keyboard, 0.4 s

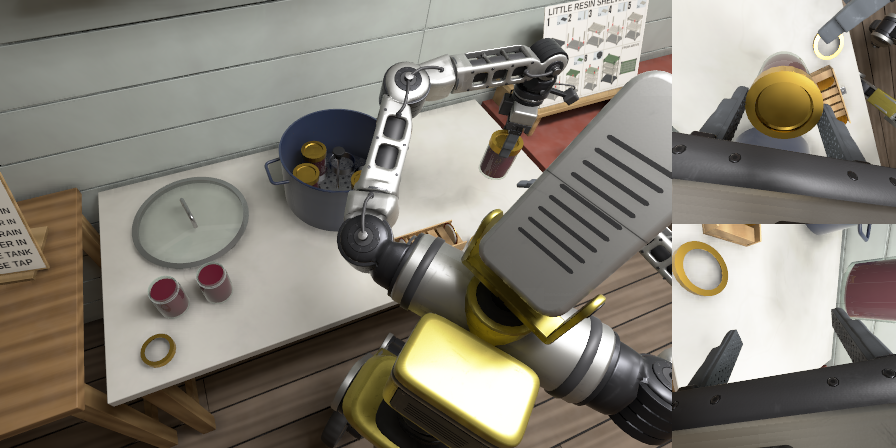R 490 762 619, -54 61 58, -40 -79 46, 96. L 413 638 706, 0 100 0, -33 0 -95, 73. Base. Camera 931, 1 81 58, 100 -2 0

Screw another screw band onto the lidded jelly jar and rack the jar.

R> a2 r47 w29 k28 e13 j37 L> a6 s4 q39 x9
